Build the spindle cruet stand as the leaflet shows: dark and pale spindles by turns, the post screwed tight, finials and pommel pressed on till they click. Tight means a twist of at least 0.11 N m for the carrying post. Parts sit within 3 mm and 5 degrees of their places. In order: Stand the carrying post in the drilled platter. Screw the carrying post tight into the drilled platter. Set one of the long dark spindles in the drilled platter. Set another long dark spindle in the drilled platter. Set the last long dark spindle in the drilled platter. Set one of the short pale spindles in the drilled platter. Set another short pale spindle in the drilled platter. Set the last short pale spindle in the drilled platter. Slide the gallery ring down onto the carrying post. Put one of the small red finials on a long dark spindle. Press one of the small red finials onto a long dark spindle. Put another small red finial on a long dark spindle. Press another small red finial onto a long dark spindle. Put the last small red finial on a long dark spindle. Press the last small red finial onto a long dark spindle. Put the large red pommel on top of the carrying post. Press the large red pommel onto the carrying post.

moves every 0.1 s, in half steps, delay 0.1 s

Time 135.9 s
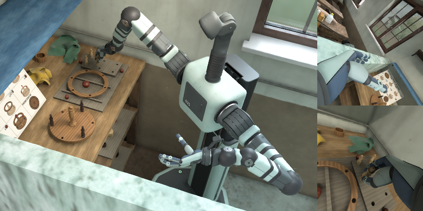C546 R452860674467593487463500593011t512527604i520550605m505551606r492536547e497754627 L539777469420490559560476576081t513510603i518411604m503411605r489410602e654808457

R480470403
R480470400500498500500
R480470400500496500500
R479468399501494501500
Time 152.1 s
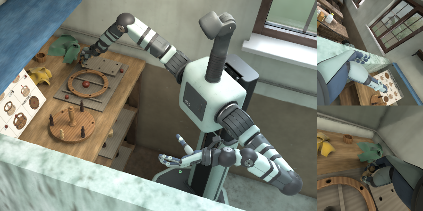C546 R432864672467593484454499589010t513529604i520552605m505552605r492536547e491763630 L539777468420490559560476576081t513510603i518411604m503411605r489410602e654808458

R485494413503462500500
R483496414501462501500
R483496414500462500500
R483498414500462500500
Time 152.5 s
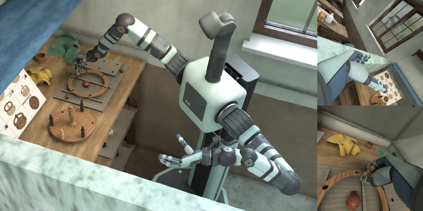C546 R428863653473593477431498572010t513529604i520552605m505552605r492536547e491761624 L539777468420490559560476576081t513510603i518411604m503411605r489410602e654808458

R485498413500462500500e492500468
R485500413501462499500e492504468
R483500412501460499500e492506473
R483502414501462501500
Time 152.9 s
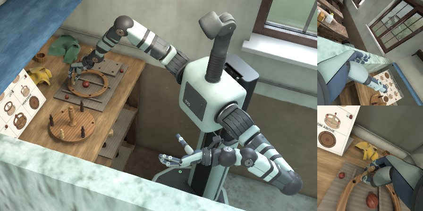C546 R425864634481594471413498550010t513529604i520552605m505552605r492536547e489761618 L539777468420490559560476576081t513510603i518411604m503411605r489410602e654808457

R483502414501462501500
R485506416500462500500
R485508416500464500500
R485510421501470499500
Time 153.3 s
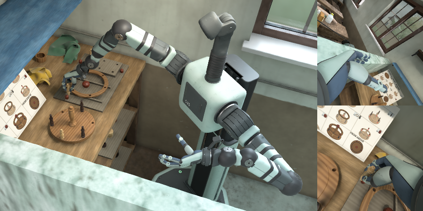C546 R421865615489594468403497524010t513529604i520552605m505552605r492536547e487764613 L539777468420490559560476576081t513510603i518411604m503411605r489410602e654808458

R487508428500478500500
R490506442
R494504459500496500500
R496502478t500515495m500492496r500501500
